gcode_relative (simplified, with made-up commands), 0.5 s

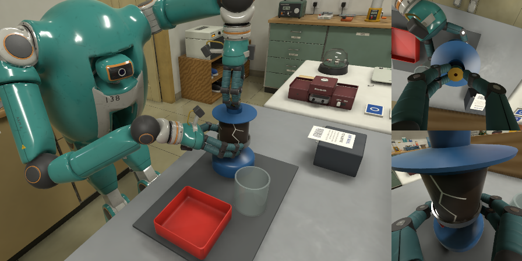R 539 58 102, 53 78 -33, 82 -57 -2, 82, tips 0 -52 146, 12 50 146, -12 45 146. L 544 68 223, 0 0 -100, -30 95 0, 19, tips 0 18 145, 12 -18 146, -12 -18 146. Base. Camera 867 -438 500, -58 63 -53, 76 65 -5

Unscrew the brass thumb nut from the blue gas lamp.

T1 G91 G1 X0.0 Y0.0 Z0.0 A0.0 B0.0 C0.0 S67.5
T2 G91 G1 X0.1 Y0.0 Z-0.2 A0.0 B0.1 C-4.8 S24.5
T2 M100 (thumb) 0.0 20.9 7.2
T2 M100 (index) 0.0 -15.5 4.3
T2 M100 (middle) 0.0 -16.7 5.1
